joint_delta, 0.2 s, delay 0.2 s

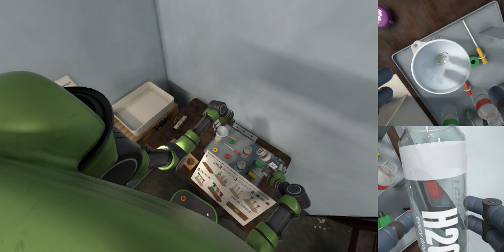R joints 22 -11 101 35 -77 -19, 538 -263 240, 90 19 -38, 43 -45 78, 49, tips 0 -33 145, 12 32 146, -12 32 146. L joints -10 18 80 27 -65 143, 620 73 239, -1 -7 -100, 73 -68 4, 104, tips 0 61 146, 12 -60 147, -12 -60 147. Torso joints 803. Base. Camera 93 32 1043, 45 26 -86, 50 -87 0

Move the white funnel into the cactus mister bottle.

R508498501502502490485t500530490i500479494m500477494 L483502489467510490499t500500500i500499500m500500500 B500500500
